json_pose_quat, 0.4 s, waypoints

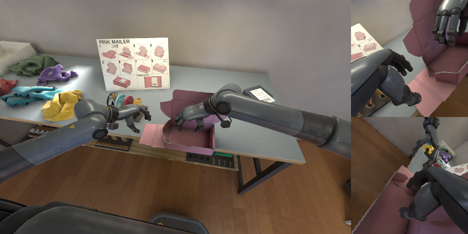R 482 16 111, 0 6 -100, -1 100 6, 52, tips 17 17 123, 27 85 125, 6 86 124, -16 84 121. L 473 223 109, 5 -32 -94, -92 35 -17, 56, tips 17 -10 124, 27 -82 125, 6 -82 125, -13 -40 67. Base. Head 10 50. Camera 126 14 608, 63 11 -77, 17 -98 0
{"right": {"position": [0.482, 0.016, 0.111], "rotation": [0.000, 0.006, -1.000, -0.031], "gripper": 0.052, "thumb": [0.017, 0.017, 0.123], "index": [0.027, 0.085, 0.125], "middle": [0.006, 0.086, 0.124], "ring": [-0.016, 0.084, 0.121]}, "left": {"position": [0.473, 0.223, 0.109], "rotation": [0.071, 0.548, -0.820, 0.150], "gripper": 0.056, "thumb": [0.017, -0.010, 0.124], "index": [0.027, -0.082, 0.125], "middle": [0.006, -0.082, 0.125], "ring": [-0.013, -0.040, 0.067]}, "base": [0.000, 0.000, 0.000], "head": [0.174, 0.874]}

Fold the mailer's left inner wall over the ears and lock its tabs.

{"right": {"position": [0.482, 0.083, 0.116], "rotation": [0.000, 0.006, -0.999, -0.036], "gripper": 0.050, "thumb": [0.017, 0.015, 0.124], "index": [0.027, 0.080, 0.125], "middle": [0.006, 0.080, 0.124], "ring": [-0.016, 0.080, 0.121]}, "left": {"position": [0.469, 0.252, 0.057], "rotation": [0.058, 0.374, -0.912, 0.161], "gripper": 0.047, "thumb": [0.017, -0.013, 0.124], "index": [0.027, -0.080, 0.125], "middle": [0.006, -0.080, 0.125], "ring": [-0.013, -0.041, 0.067]}}
